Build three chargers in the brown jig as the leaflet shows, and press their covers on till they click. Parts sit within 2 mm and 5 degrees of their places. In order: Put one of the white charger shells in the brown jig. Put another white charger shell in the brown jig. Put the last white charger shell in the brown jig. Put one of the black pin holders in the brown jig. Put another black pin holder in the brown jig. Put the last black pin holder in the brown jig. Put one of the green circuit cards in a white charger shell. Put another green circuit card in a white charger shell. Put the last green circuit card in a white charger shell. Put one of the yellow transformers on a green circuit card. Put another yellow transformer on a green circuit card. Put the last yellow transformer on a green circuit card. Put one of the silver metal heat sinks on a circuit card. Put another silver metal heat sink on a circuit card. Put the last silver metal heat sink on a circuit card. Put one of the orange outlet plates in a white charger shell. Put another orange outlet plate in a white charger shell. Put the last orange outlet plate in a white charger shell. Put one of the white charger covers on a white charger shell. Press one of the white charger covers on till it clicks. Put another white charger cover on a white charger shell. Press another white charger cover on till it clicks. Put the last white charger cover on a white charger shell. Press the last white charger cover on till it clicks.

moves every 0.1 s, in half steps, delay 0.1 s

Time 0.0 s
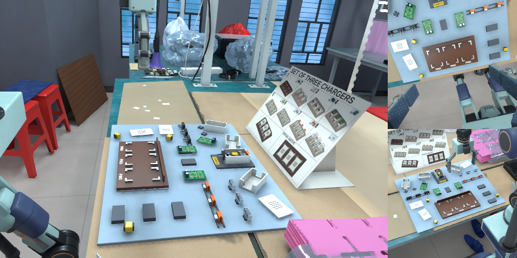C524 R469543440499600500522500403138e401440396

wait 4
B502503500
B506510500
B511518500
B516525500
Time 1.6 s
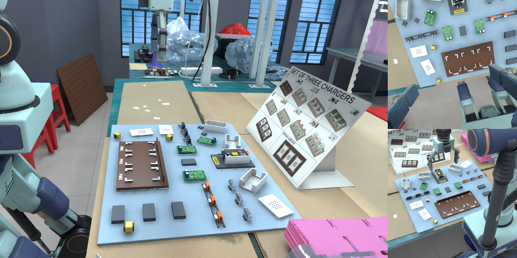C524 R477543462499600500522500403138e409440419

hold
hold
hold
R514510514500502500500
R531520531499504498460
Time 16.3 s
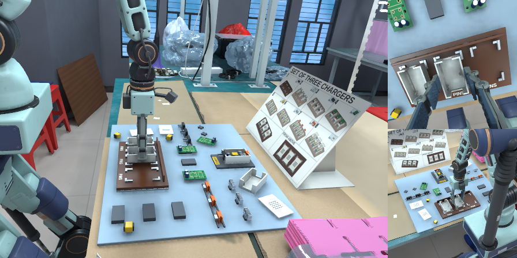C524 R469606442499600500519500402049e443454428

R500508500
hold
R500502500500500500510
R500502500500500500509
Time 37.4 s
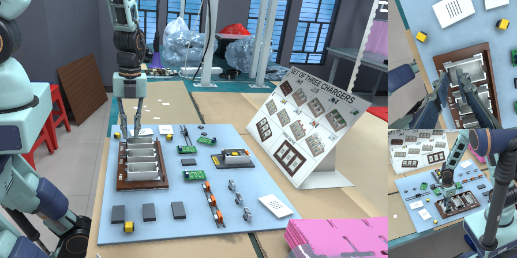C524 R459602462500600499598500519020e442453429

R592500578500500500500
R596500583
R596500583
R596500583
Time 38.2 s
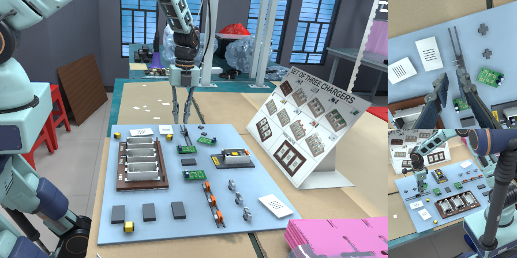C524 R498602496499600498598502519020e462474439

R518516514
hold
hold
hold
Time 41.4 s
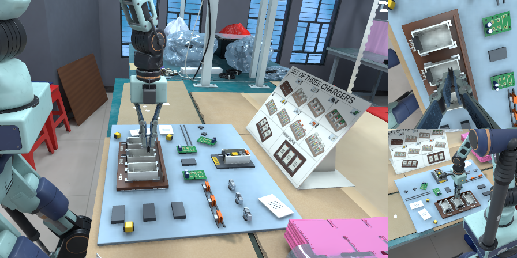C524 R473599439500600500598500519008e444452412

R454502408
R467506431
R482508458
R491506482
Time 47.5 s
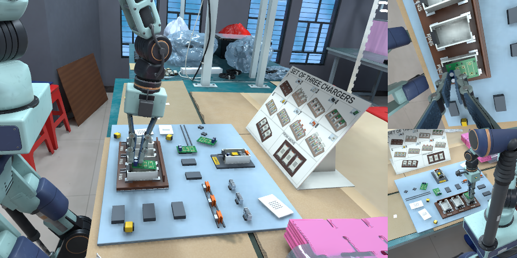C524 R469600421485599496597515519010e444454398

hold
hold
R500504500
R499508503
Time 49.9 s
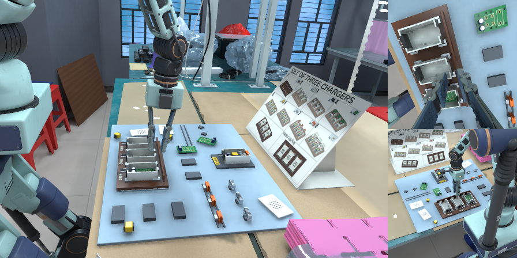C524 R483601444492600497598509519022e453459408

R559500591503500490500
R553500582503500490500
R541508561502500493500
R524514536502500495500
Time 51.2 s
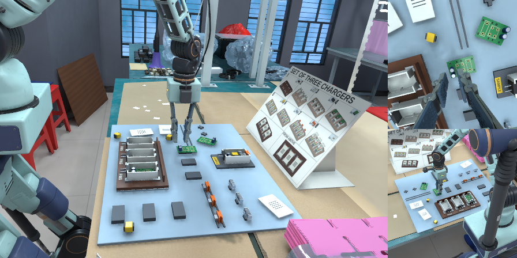C524 R497606465500600499598501519022e462468423

R500520500
R500514500
R502508499
R502502499500500500486
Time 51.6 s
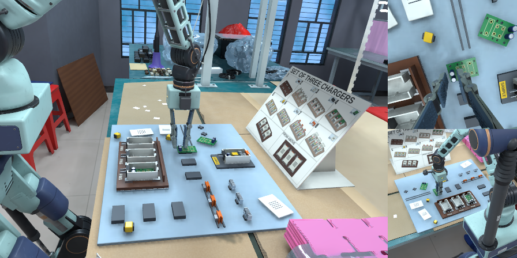C524 R497611466499600499598501519022e464471424

R500500500
hold
hold
hold
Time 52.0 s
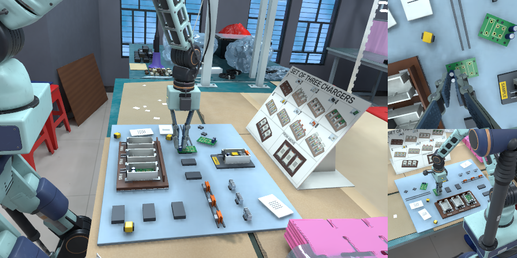C524 R497611466499600499598501519010e464471424

hold
R500498500500500500497
R500480500
R493460498
R466446494499500503500
R434444491498500505500
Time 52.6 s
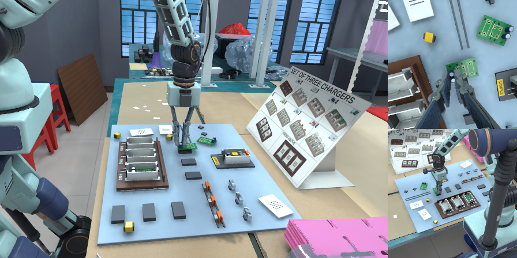C524 R495605465499600499598501519010e460466422

R410462488497500510500
R395484483497500514500
R393498483498500516500
R398502486498500516500
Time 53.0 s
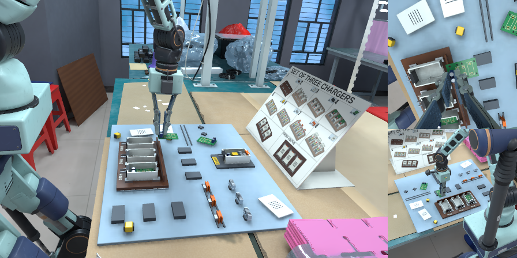C524 R478598462494600498598507519010e452459420

R423506489498500511500e493494494
R454508492498500507500
R480506497
hold
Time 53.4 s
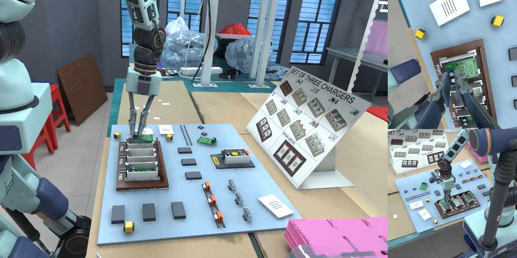C524 R462599460486599496597514519010e449457419

hold
hold
R500504500
R498508501
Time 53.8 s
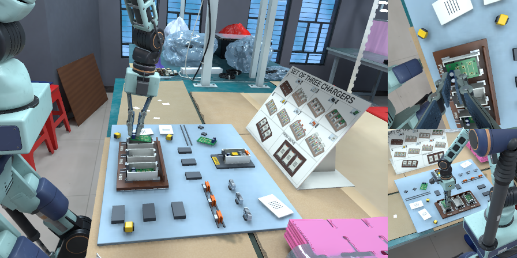C524 R461600460485599496597515519010e450457419

R498512501
R498514501
R498516501
R498518501
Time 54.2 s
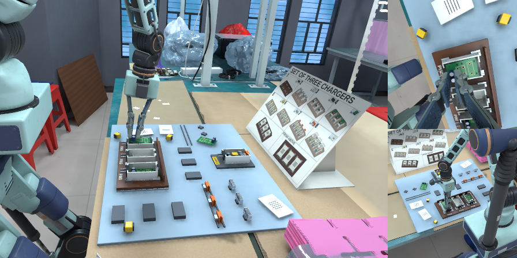C524 R461602460485599496597515519010e451458420

R500516500
R503512501
hold
R500502500502500499507
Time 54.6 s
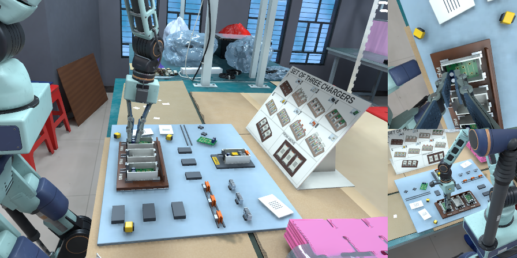C524 R461605460485599496597515519010e453460422

hold
hold
hold
R501498502
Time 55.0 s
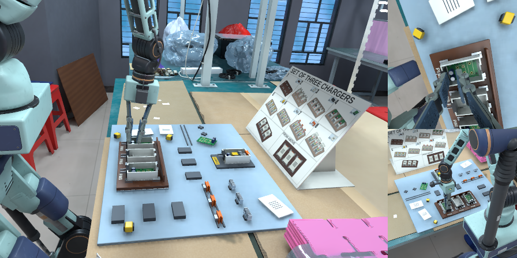C524 R461605460486599497597515519017e453460422

R510486505
R525474510499504498505
R560478522499512496500
R591492536498520494500
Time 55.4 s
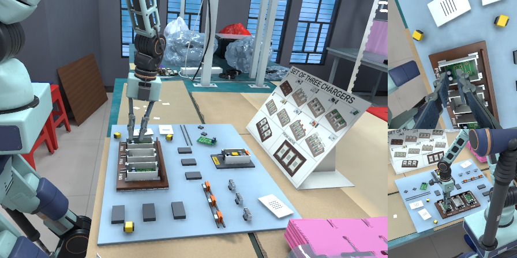C524 R463603461486599497597514518020e452459421

R608500542498526494500
R611500543497530493500
R613500544498532490500
R617500547500534489500
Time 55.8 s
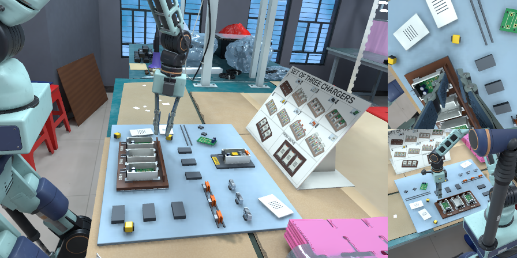C524 R488601471490600497599509497022e460468427

R616500545501534491500
R613500544501534491500
R609502544501530491500
R601504540501526491500
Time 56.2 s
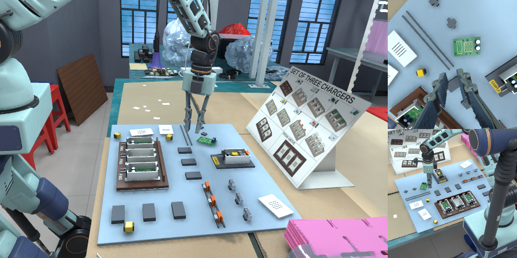C524 R512601481495600499596504472022e468479434

R573516530502518493500
R541526518500510496500
R517520506500506496500
hold
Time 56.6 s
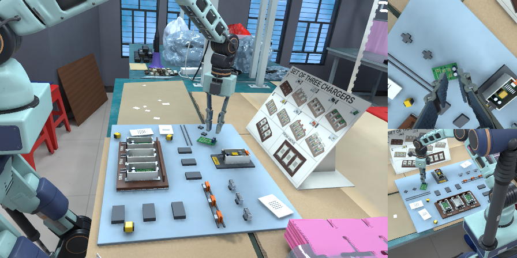C524 R526604487498600499592501461022e471487438

hold
R500500500
R500502500
R499510496
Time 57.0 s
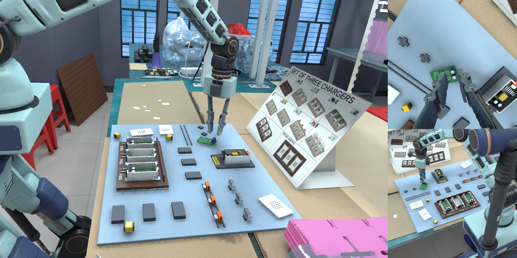C524 R526605487500600499592500460022e471488438

R498518494
R498522494
R499520496
R499516496
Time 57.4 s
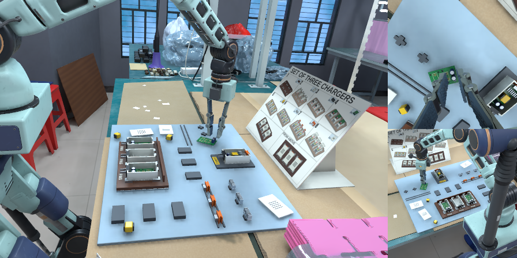C524 R526608486500600500592500460022e472489438

R499510498
R500506500
R500502500500500500486
hold
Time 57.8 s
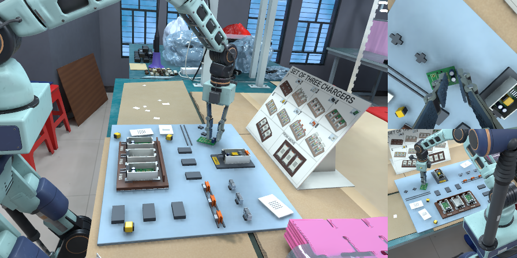C524 R526611486500600499592500460022e473490439

hold
hold
R500498500
R500478500500500500497
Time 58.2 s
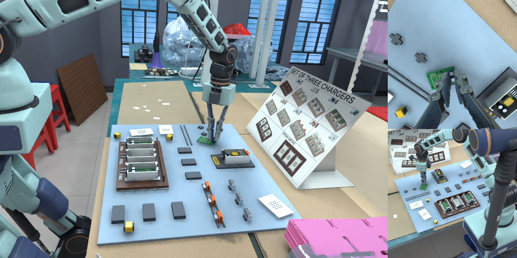C524 R526611486500600499592500460010e472490439

R494458496500502500500
R471444479500516500500
R446444461499534503500
R436460452500552504500
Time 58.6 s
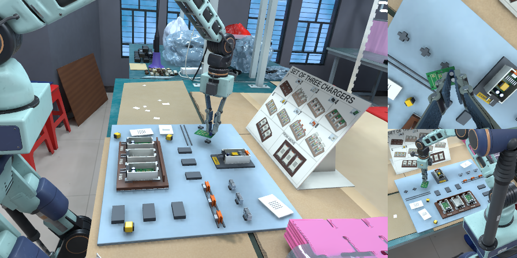C524 R522602483500600500588500453010e469483437

R434484450498568505500e463444482
R437498453498576505500
R440500456498578505500
R443500458496578506500
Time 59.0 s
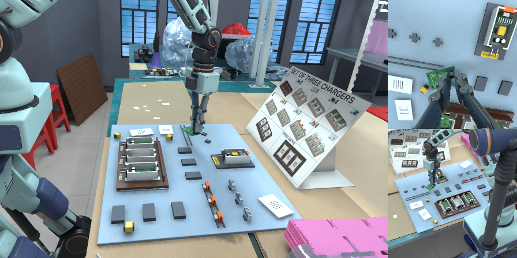C524 R506598471497600499547501412010e458467433

R446500461496576506500
R449500462493576505500
R451500461493576505500
R450500464493576505500
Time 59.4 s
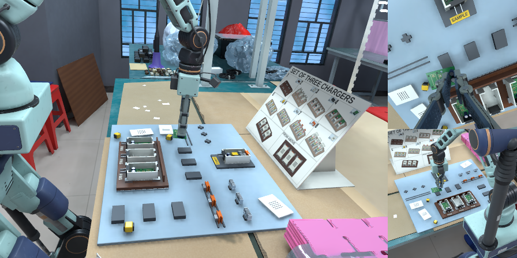C524 R496598463494600498498498400010e453463434

R449500462493576505500
R446500461491576504500
R446500461491576504500
R444502459491576504500
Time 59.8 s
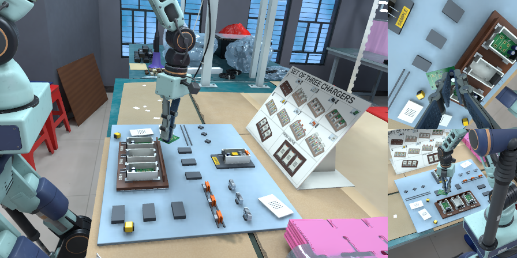C524 R485598455490599498444492417010e446458435

R442502456491576504500
R436500452490574502500
R434500450490570502500
R446504459493552503500
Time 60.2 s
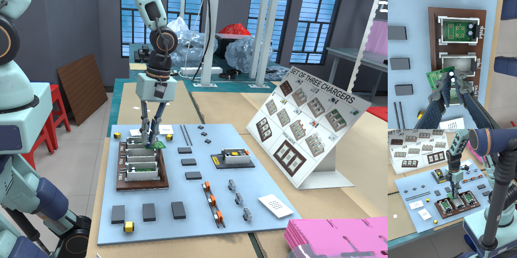C524 R472598445487599497409487461010e440454435

R463508471494532502500
R480506486496514501500
hold
hold
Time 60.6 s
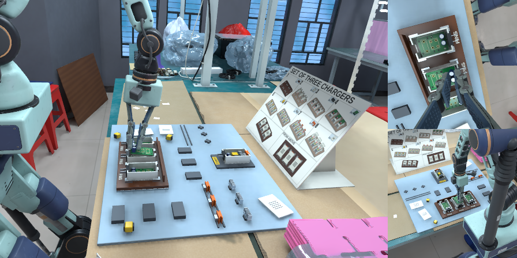C524 R465599440486599497403486482010e437452434

hold
R499504503
R498510505502500499500
R499512503
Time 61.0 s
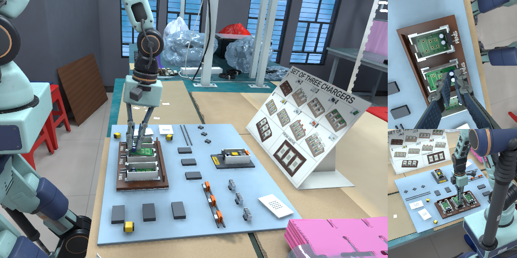C524 R465600440486599497403485481010e437452435

R498512501
R501516502
R501520502
R500518500
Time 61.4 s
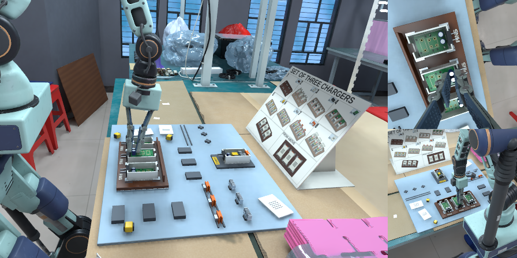C524 R465603441486599497403486481010e439453436

R500512500
hold
R500502500500500500507
hold
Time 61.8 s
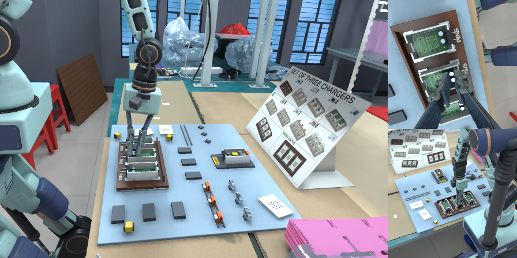C524 R465605441486599497403486481011e441455436

hold
hold
R498498501
R495486508502494499500
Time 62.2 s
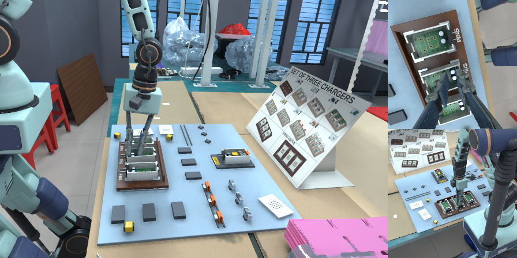C524 R464605441486599497403486481017e441455436

R489474521504482499513
R481478539506458498500
R473492553507434497500
R472500556509424496500
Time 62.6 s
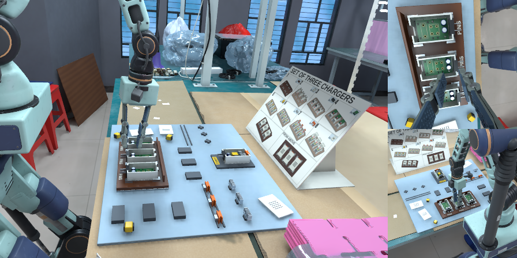C524 R461601447488599498409488459030e437452436

R473500551510422498500
R476498548510420498500
R479500545507420497500
R478500543507422497500
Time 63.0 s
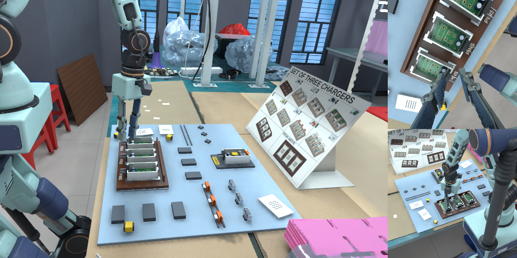C524 R456601457491600498448494415030e434451437

R478500543507422497500
R478500543507422497500
R476500543506422498500
R476500543505422496500
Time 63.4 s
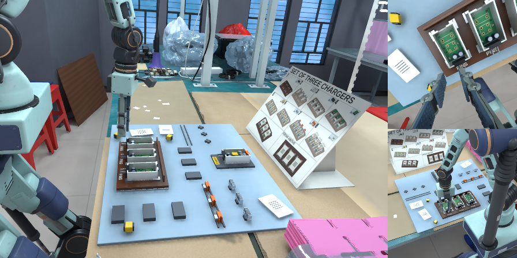C524 R450601468495600498512499401030e433452439

R475500546505422496500
R474500549505424496500
R473502551503424497500e503508514
R474512544501434497500
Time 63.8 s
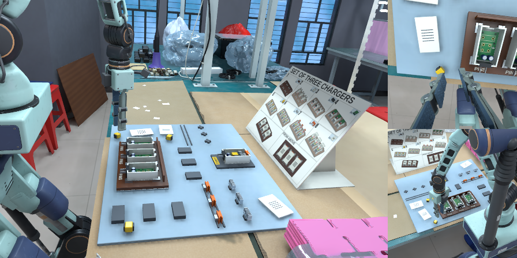C524 R445601476498600499560501420030e432452442

R481520533501450497500
R489516517502472499500
hold
R500500500
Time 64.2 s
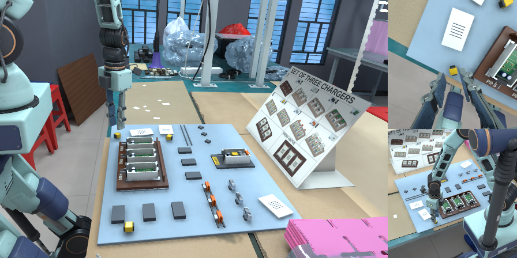C524 R442605482500600499582500443030e433455447

hold
R500502500
R502512499
R504522499499500498500
R502526499
